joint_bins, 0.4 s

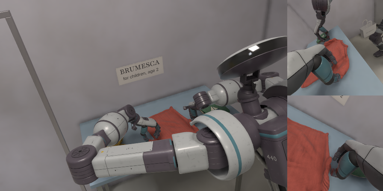R joints 95 41 -84 128 33 -104 103, 613 -85 62, 1 -1 -100, 93 -38 1, 33, tips 21 31 154, 30 85 154, 6 85 155. L joints 108 67 -94 111 113 -55 -57, 601 236 72, -1 -1 -100, -1 100 -1, 40, tips 22 -30 152, 30 -89 154, 6 -90 154. Torso joints 421. Base. Camera -385 609 1030, 80 -30 -53, -42 -90 -13

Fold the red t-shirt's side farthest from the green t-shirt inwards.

126 139 125 130 125 155 103 72 128 128 128 128 128 128 128 128 128 126 127 122 125 128 134 122 93 127 131 129 128 127 129 128 128 129 128 128 128 128
